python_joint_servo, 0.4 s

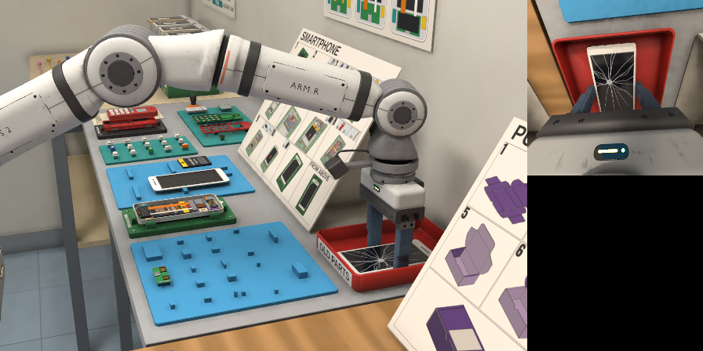R joints 17 56 49 0 75 -18, 748 -214 17, 0 -1 -100, -2 100 -1, 72. Torso joints 340. Base. Camera 309 -1012 492, 27 89 -37, 96 -30 0
arm.servo_j([0.300, 0.981, 0.856, -0.007, 1.305, -0.322])
arm.gripper.move(0.072)
torso.move(0.340)
base.move(0.000, 0.000, 0.000)

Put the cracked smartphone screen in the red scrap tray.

arm.servo_j([0.300, 0.982, 0.855, -0.007, 1.306, -0.322])
arm.gripper.move(0.087)
